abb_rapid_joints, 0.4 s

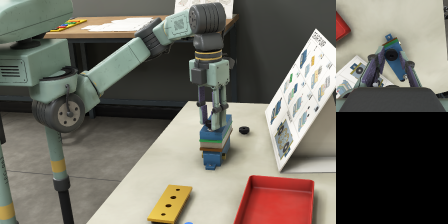R joints -60 111 68 107 63 103 -116, 649 7 984, 0 -1 -100, -88 47 0, 36. Torso joints 573. Base. Camera 920 -1076 1406, -31 89 -34, 95 31 -7
MoveAbsJ [-60.2,111.0,68.3,107.0,62.8,102.7,-116.3], vmax, fine, tool0;
g_MoveTo 36.1;
Set_torso [573.3];
Set_base [0.0,0.0,0.0];

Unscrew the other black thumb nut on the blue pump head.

MoveAbsJ [-58.8,108.0,66.5,107.2,65.1,105.5,-65.7], vmax, fine, tool0;
Set_torso [574.5];
Set_base [-0.1,0.0,0.0];
